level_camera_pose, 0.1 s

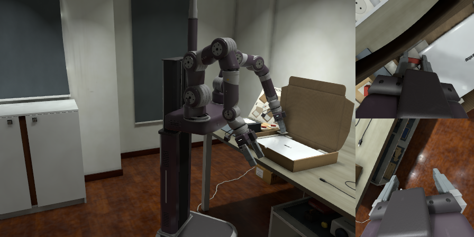R 340 502 1142, 48 83 -30, -53 -1 -85, 93. L 689 580 1792, 37 91 -15, -38 0 -93, 34. Base. Camera 662, 0 27 96, 100 -1 0
R585626536548583470447499415093 L672645698537591485462500407034 B500500500

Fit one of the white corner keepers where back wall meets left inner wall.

L672645698537591485462500407029
